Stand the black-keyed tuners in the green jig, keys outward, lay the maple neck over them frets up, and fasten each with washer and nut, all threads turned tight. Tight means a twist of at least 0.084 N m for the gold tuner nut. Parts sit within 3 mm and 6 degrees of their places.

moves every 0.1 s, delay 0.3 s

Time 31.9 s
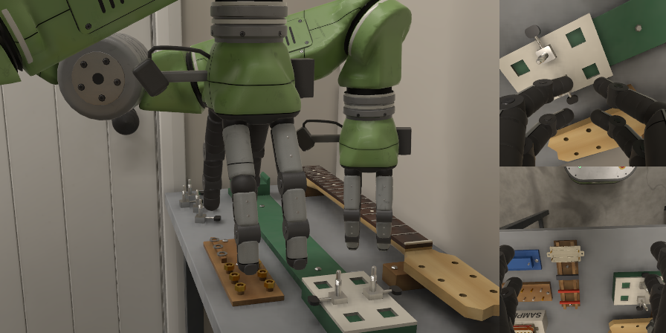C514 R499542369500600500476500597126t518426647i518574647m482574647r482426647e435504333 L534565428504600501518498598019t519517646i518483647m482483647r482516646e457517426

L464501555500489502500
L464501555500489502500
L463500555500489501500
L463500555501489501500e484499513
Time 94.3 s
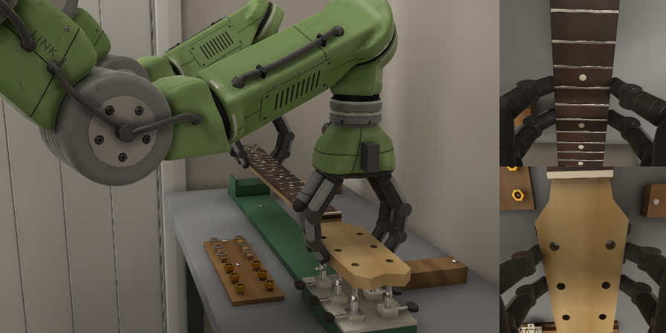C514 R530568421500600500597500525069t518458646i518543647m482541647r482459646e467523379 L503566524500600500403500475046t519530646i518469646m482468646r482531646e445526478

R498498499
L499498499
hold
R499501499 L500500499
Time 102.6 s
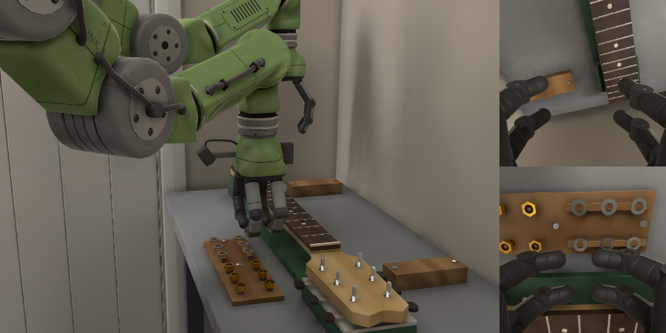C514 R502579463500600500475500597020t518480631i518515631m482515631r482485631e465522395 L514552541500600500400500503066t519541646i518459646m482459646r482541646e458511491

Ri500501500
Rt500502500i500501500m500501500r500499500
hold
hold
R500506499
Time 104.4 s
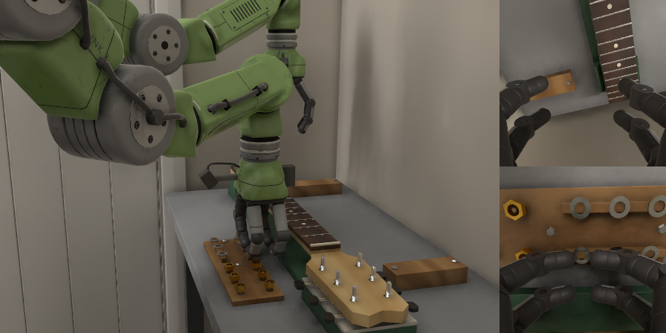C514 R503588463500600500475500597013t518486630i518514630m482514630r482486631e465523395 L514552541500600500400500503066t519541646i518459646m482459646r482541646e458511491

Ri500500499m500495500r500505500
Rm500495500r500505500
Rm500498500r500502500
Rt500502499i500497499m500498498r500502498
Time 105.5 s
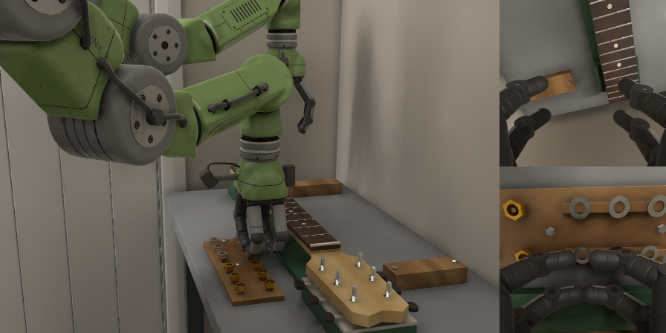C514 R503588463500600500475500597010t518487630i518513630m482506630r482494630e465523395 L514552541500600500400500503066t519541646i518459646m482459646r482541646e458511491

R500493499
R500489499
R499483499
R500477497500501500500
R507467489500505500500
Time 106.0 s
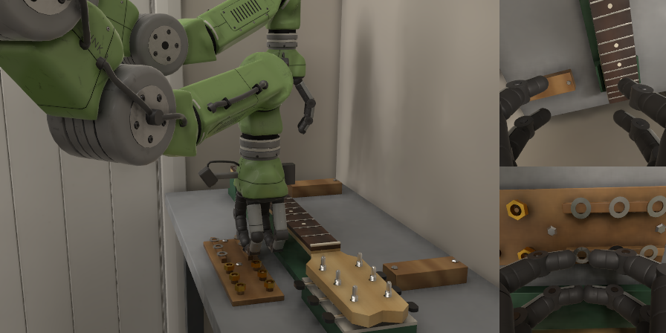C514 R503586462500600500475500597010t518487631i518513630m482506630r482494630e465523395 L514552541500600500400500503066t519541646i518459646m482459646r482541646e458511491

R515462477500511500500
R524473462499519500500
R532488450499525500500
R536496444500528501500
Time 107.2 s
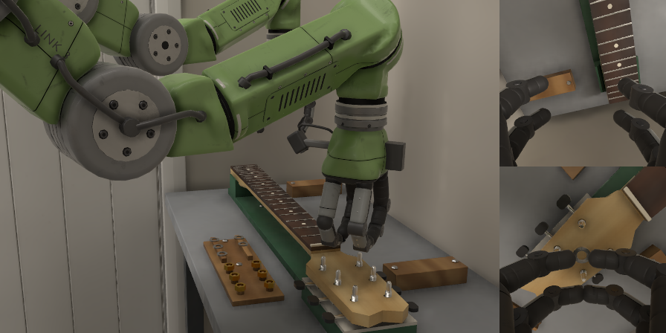C514 R533569418499600501552500586010t518487631i518513630m482506630r482494630e468522379 L514552541500600500400500503066t519541646i518459646m482459646r482541646e458511491

R505510490499505499500
hold
R499501499
hold
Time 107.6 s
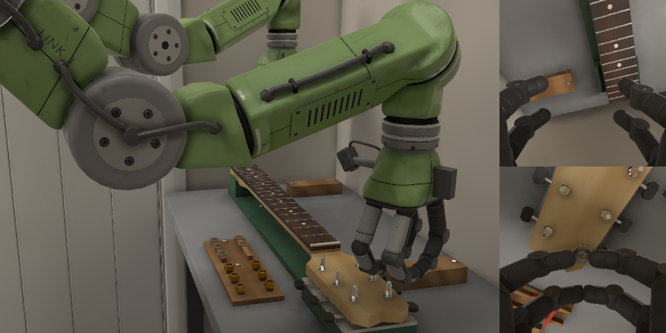C514 R542572404499600501572500570010t518487631i518513630m482506630r482494630e471523377 L514552540500600500400500503066t519541646i518459646m482459646r482541646e458511491

hold
R500504499
R500508500
R500510500
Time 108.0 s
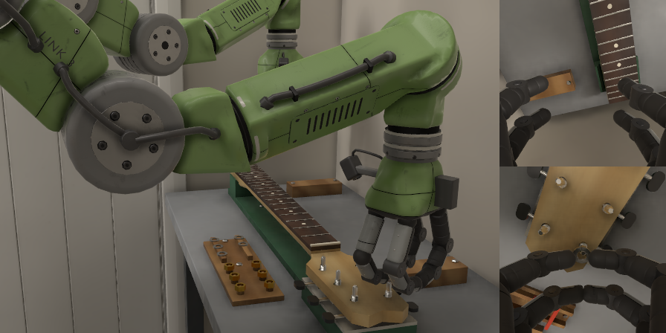C514 R542573404500600500573500569010t518487631i518513630m482506630r482494630e471524376 L514552541500600500400500503066t519541646i518459646m482459646r482541646e458511491

R500510499
R499508499
R499504499
R499502499
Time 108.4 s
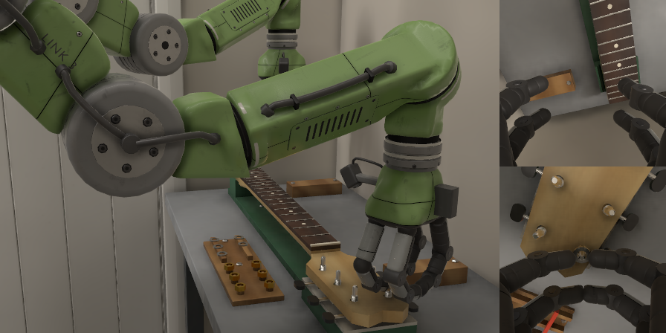C514 R542576404500600500573500569010t518487631i518513630m482506630r482494630e471525377 L514552541500600500400500503066t519541646i518459646m482459646r482541646e458511491

hold
hold
Rt500502499i500497499m500498499r500502499
Rt500500501i500499500m500499500r500501500
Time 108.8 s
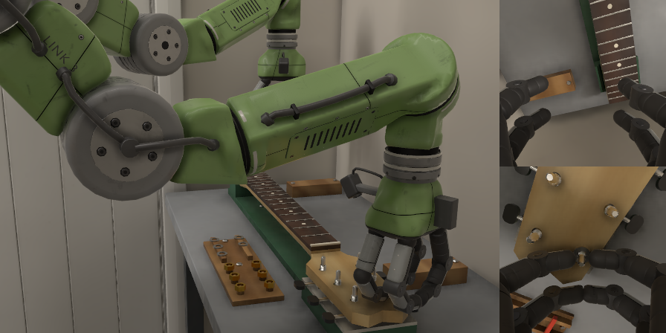C514 R542579404500600500573500569010t518487631i518513631m482506630r482494630e471525376 L514552541500600500400500503066t519541646i518459646m482459646r482541646e458511491

Rt500499500i500501500m500501500r500499500
Rt500498500i500502500m500502500r500498500
Rt500497500i500503500m500503500r500497500
Rt500496500i500504500m500503500r500497500
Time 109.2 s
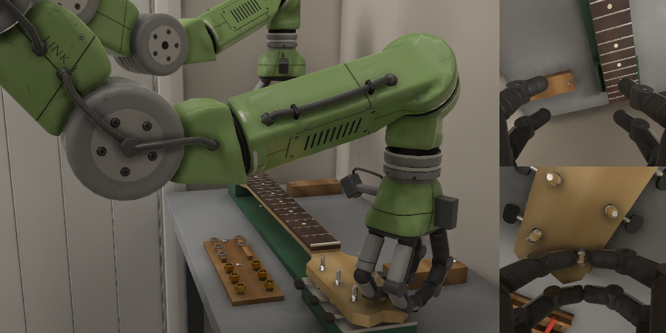C514 R543579404500600500573500569010t518487631i518513631m482507630r482494630e471525376 L514552541500600500400500503066t519541646i518459646m482459646r482541646e458511491

Rt500495501i500505501m500503500r500497500
Rt500496500i500504500
Ri500504501
Rt500498500i500503500
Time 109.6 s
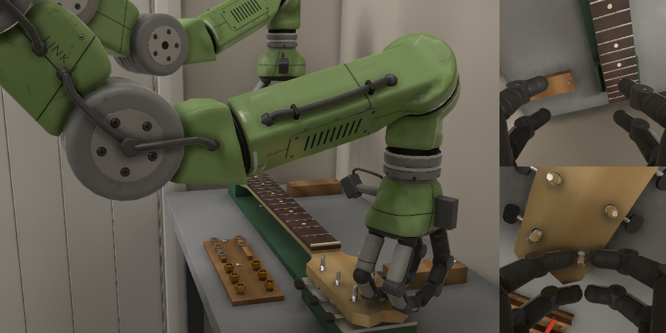C514 R543579404500600500573500569014t518485630i518515630m482509630r482491630e471525376 L514552541500600500400500503066t519541646i518459646m482459646r482541646e458511491

Ri500501501
Rt500501501
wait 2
R499497499t500502500i500499500m500503501r500496501
R498493500t500504500i500495500
R497486502500499500500
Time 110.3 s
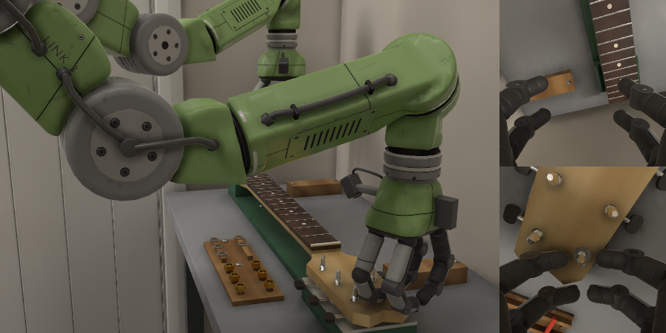C514 R542579404500600500573500569021t518481631i518519631m482511630r482489630e471525376 L514552541500600500400500503066t519541646i518459646m482459646r482541646e458511491

R494481506500496500500t500502500i500497500m500502500
R482480519500489500500r500499500
R470483534500481500500e488492504 Le501501500
R463490543500476500500
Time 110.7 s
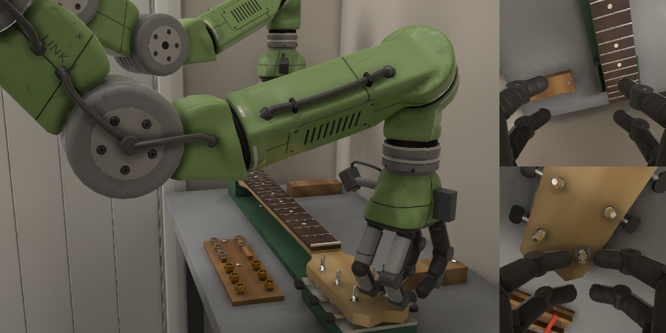C514 R542576404500600500572500569015t518485631i518516631m482514631r482486631e470525377 L514552541500600500400500503066t519541646i518459646m482459646r482541646e458511491

R460497546500475500500
R459500547501474501500
R459500546501474501500
R459500547501474501500
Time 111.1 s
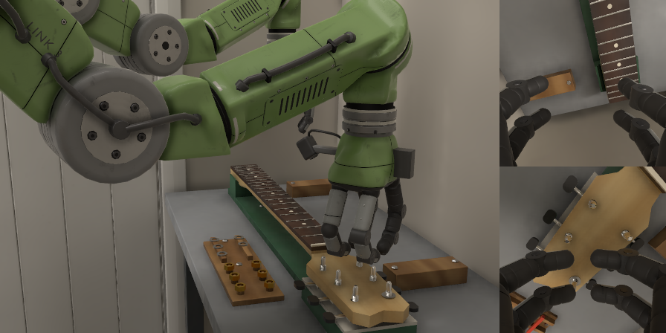C514 R531569417501600499552500585013t518485631i518515631m482515631r482485631e466522378 L514552541500600500400500503066t519541646i518459646m482459646r482541646e459511491

R458500547501474501500
R457502547501474501500
R459506545501476501500
R468517534501481500500
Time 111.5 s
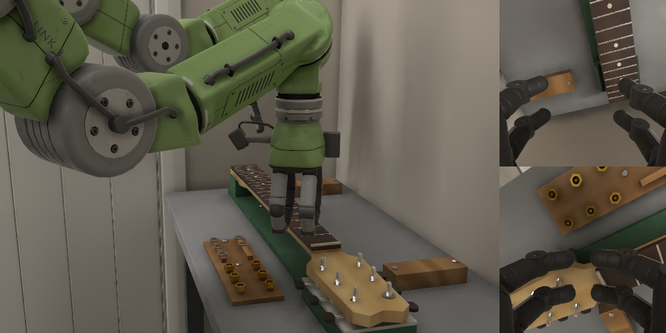C514 R513569438501600499515501599013t518485631i518515631m482515631r482485631e462522382 L514552541500600500400500503066t519541646i518459646m482459646r482541646e459511491

R479527523501487500500
R490526510501494501500
R497519502
R499510499
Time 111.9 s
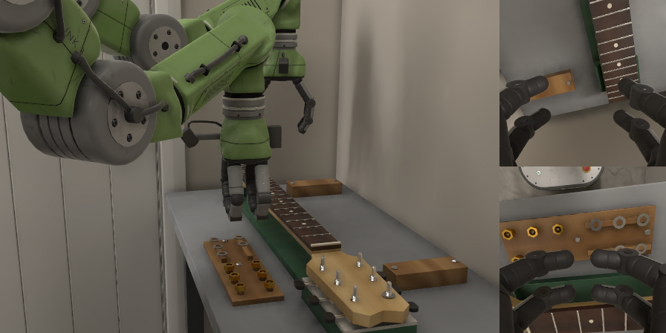C514 R496573457501600499480501598013t518485631i518515631m482515631r482485631e461522389 L514552541500600500400500503066t519541646i518459646m482459646r482541646e459511491

R500502499501500500500
hold
R499500499
hold
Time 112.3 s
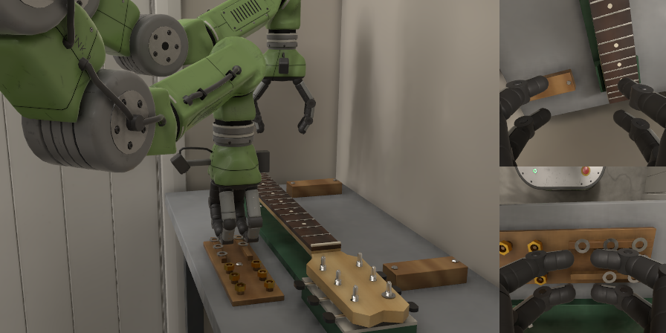C514 R493582460500600499475501597013t518485631i518515631m482515631r482485631e461524390 L514552541500600500400500503066t519541646i518459646m482459646r482541646e459511491

hold
R499504499
R499510498
R499512498
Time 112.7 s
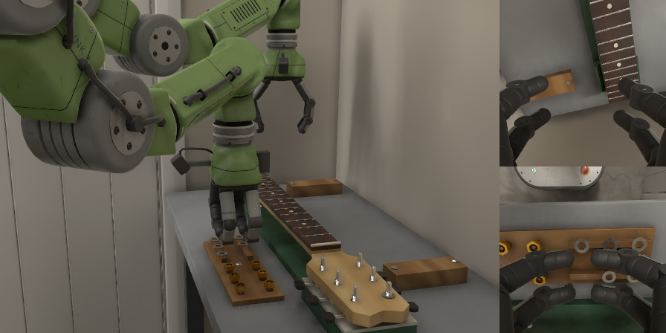C514 R493582460500600500475500597013t518485631i518515631m482515631r482485631e461524390 L514552541500600500400500503066t519541646i518459646m482459646r482541646e459511491

R499511499
R500508499
R500504499
R499502499
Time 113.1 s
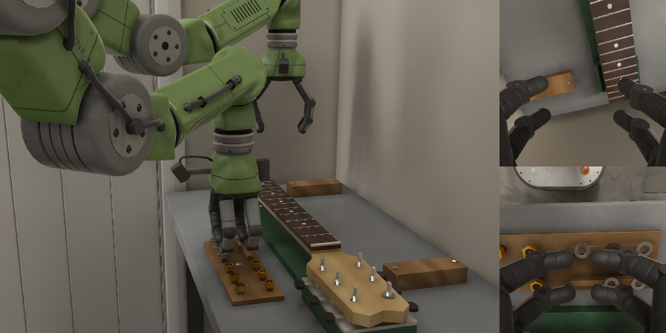C514 R493585460500600500475500597013t518485631i518515631m482515631r482485631e461525390 L514552541500600500400500503066t519541646i518459646m482459646r482541646e459511491

hold
hold
Rt500505500i500495500m500495500r500505500
hold
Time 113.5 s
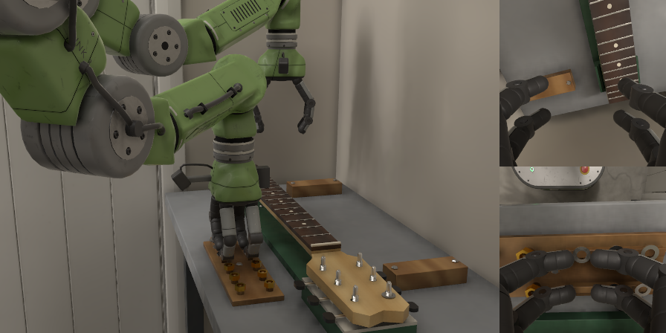C514 R493587460500600500475500597013t518485631i518514631m482515630r482485631e461525390 L514552541500600500400500503066t519541646i518459646m482459646r482541646e459511491

Ri500495500r500505500
Rt500499500i500500499m500495500r500505500
R499502498i500500499m500495500r500505500
Rm500495500r500505500
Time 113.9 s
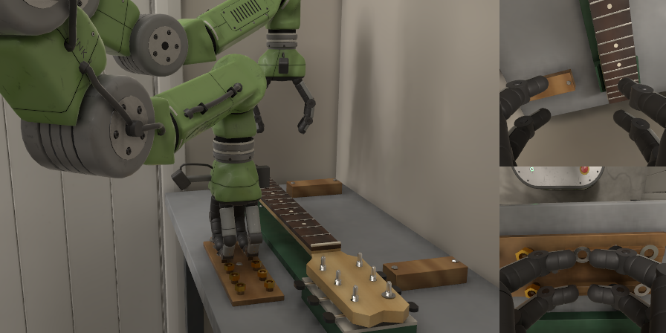C514 R493587460500600500475500597010t518487631i518513631m482511630r482489631e461525390 L514552541500600500400500503066t519541646i518459646m482459646r482541646e459511491

Rt500501499i500498499m500500499r500500499
Rt500504499i500494498m500497498r500503498
Rt500504498m500496497r500504497
Ri500493498
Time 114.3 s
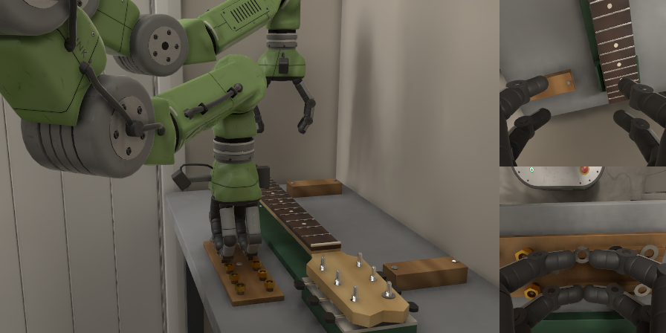C514 R493587460500600500475500597011t518487630i518513630m482507631r482493631e461525390 L514552541500600500400500503066t519541646i518459646m482459646r482541646e459511491

hold
hold
R499499498
R499497498
R499494498
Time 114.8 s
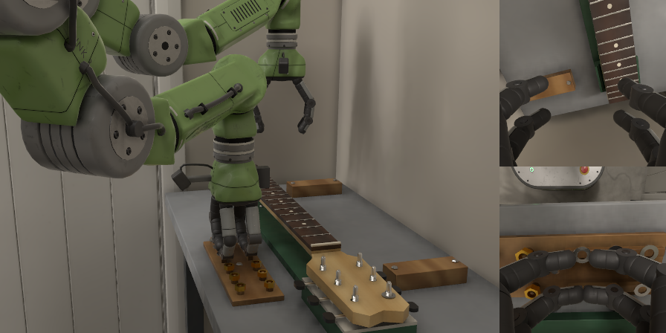C514 R493587460500600500475500597010t518487630i518513631m482506629r482494629e461525390 L514552541500600500400500503066t519541646i518459646m482459646r482541646e459511491

R499490499
R499484499
R501476498500499500500
R509467493500496500500
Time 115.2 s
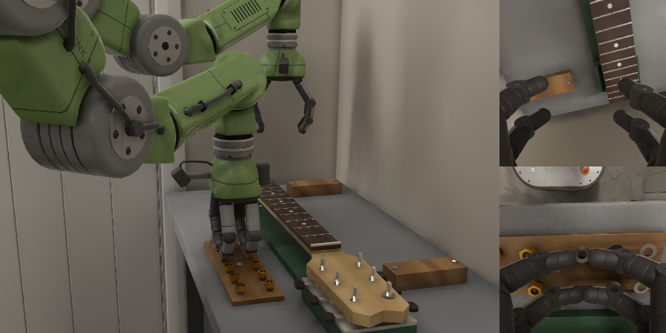C514 R493586460500600500475500597010t518487631i518513631m482506629r482494629e461525390 L514552541500600500400500503066t519541646i518459646m482459646r482541646e459511491

R520461486500493500500
R534473477500489500500
R546488470499486500500
R550497467499484500500
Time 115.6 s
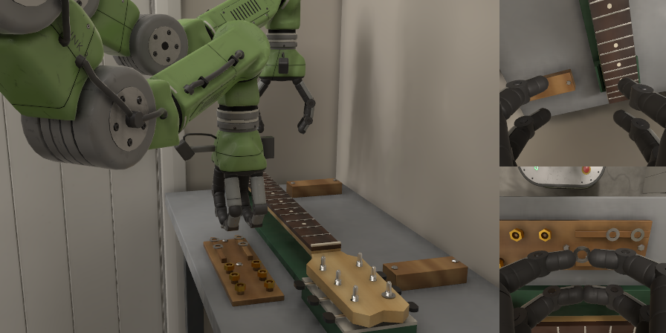C514 R496574458500600501471500596010t518487631i518513631m482506629r482494629e461523390 L514552541500600500400500503066t519541646i518459646m482459646r482541646e459511491

R551499466500483499500
R548500467500484499500
R544501470499485499500
R537504475499488499500i500493495
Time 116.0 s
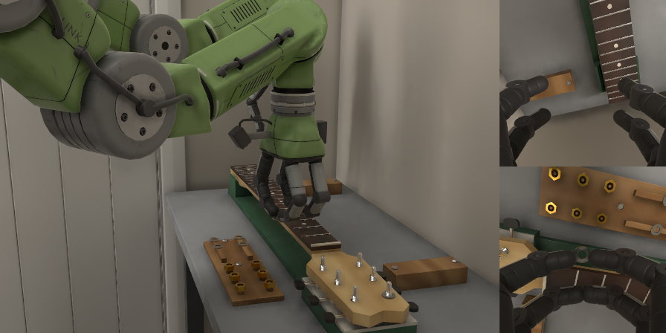C514 R516569446499600501451499587010t518487631i518513631m482506629r482494629e466520388 L514552541500600500400500503066t519541646i518459646m482459646r482541646e459511491

R528508480500491499500
R517510487500494499500
R508509493
R501505497
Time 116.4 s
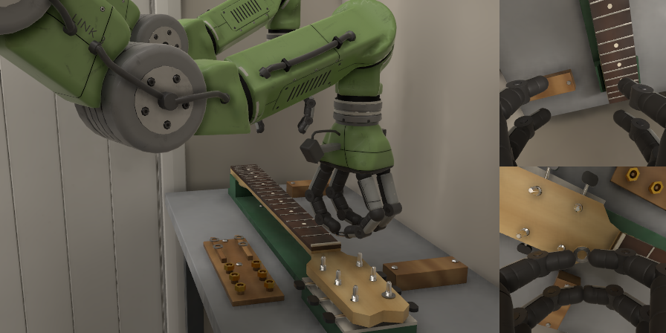C514 R534570434499600500434499575010t518487631i518513631m482506629r482494629e473518387 L514552541500600500400500503066t519541646i518459646m482459646r482541646e458511491

hold
R499500499
hold
R500500499
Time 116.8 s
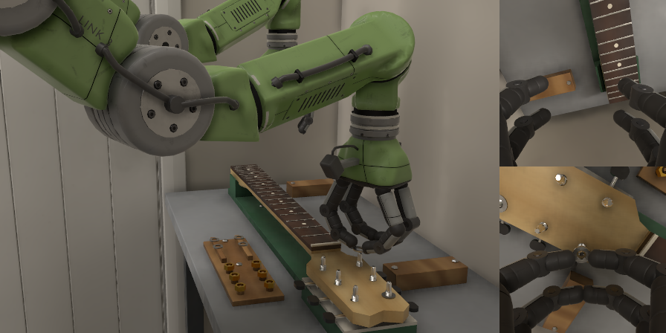C514 R538573432500600500432500573010t518487631i518513630m482506629r482494629e475518386 L514552541500600500400500503066t519541646i518459646m482459646r482541646e458511491

R500503500
R500508500
R500510500
R500510499500499500500
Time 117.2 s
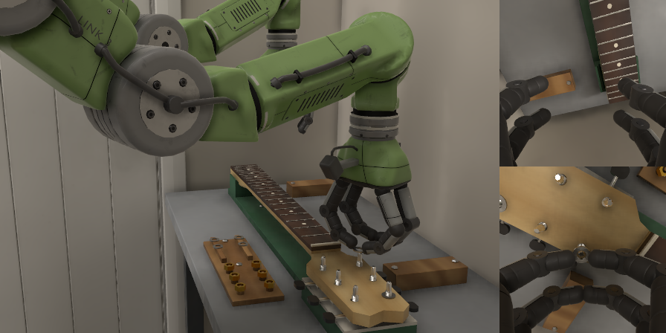C514 R538574432500600500432500573010t518487631i518513630m482506629r482494629e475518386 L514552541500600500400500503066t519541646i518459646m482459646r482541646e458511491

R499507499
R499504499
R499502499
hold
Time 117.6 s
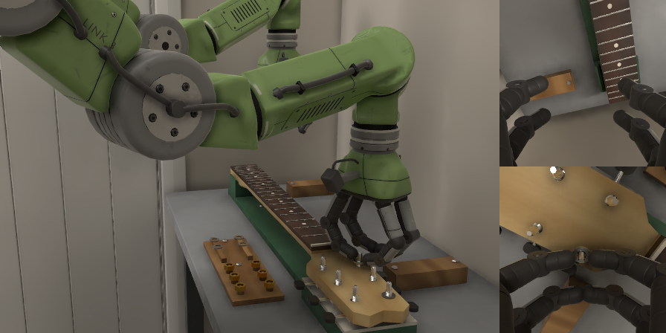C514 R538578432500600500431500572010t518487631i518513630m482506629r482494629e476519387 L514552541500600500400500503066t519541646i518459646m482459646r482541646e458511491

hold
Rt500502499i500497498m500498499r500502499
Rt500500501i500499500m500499500r500501500
Rt500499500i500501500m500501500r500499500
